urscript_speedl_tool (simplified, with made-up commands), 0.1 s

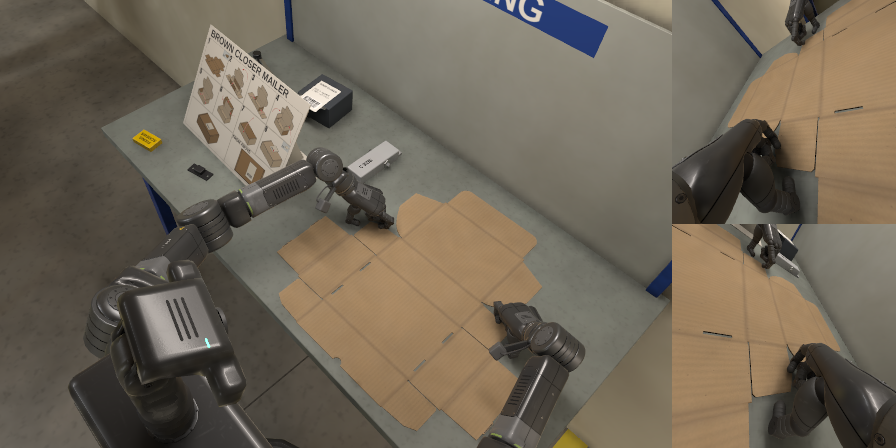R 370 1110 526, -1 100 7, -16 -7 98, 28, tips 16 17 107, 16 77 107, 6 44 75, -10 40 66, -21 39 59. L 88 1110 823, 7 100 -1, -97 7 22, 28, tips 16 -17 106, 16 -77 107, 6 -44 74, -10 -40 66, -21 -39 59. Base. Camera 1107, 0 80 60, 100 0 0

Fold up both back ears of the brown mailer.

right: speedl(in_tool([0.012, 0.026, 0.015, 0.00, 0.00, 0.00]), a=5)
right: rq_move(179)
right: set_thumb([0.000, 0.000, 0.000])
right: set_index([0.000, 0.000, 0.000])
right: set_middle([0.000, 0.000, 0.000])
right: set_ring([0.000, 0.000, 0.000])
right: set_little([0.000, 0.000, 0.000])
left: speedl(in_tool([0.012, -0.017, 0.019, 0.00, 0.00, 0.00]), a=5)
left: rq_move(180)
left: set_thumb([0.000, 0.000, 0.000])
left: set_index([0.000, 0.000, 0.000])
left: set_middle([0.000, 0.000, 0.000])
left: set_ring([0.000, 0.000, 0.000])
left: set_little([0.000, 0.000, 0.000])
set_base([0.000, 0.000, 0.00])
